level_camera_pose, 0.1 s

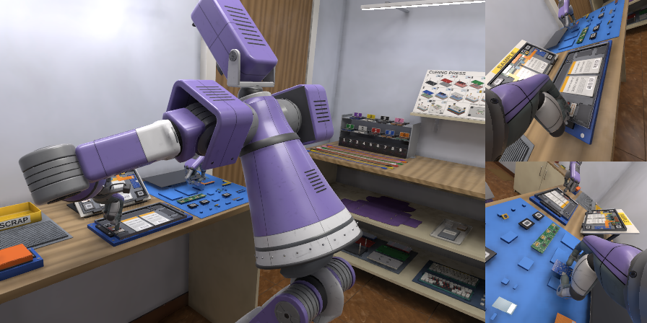R -173 486 1428, 1 100 1, -68 2 -73, 13, tips 18 27 107, 17 65 109, 7 44 67, -10 41 60. L -357 484 987, 1 100 -1, 4 -1 -100, 0, tips 21 -44 80, 16 -53 126, 7 -43 74, -10 -40 66. Base. Camera 1316, 1 25 97, 100 -5 0
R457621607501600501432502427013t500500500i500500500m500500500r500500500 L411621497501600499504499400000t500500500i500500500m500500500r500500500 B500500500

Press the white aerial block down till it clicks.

R453620596503600503432504427000t500502499i500495498 L402615498500600499504498400000t501500500i499497501r500499500
